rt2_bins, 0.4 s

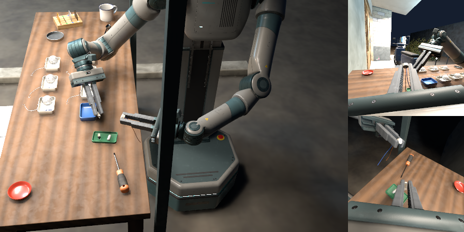R 398 -510 145, 71 24 -66, 40 -91 9, 11. L 495 -411 191, -37 -93 1, -90 36 23, 16. Camera 1546 -446 1148, -73 15 -67, 15 99 6

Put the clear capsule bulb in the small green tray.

0 117 116 99 145 120 77 254 136 132 139 125 184 140 255
